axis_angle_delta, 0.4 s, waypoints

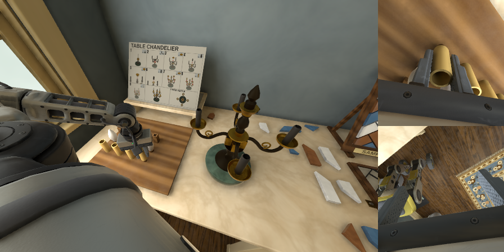R 250 -390 441, 0 0 -100, 0 -100 0, 110. L 232 382 60, 0 0 -100, -77 64 0, 26. Base. Head 36 44. Camera 106 49 510, 58 43 -69, 59 -80 0

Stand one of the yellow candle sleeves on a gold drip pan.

right position: 0.0 0.0 0.0
left position: 4.9 -9.7 11.5; rotation: -0.99 0.11 -0.11 0.3; gripper: 2.0
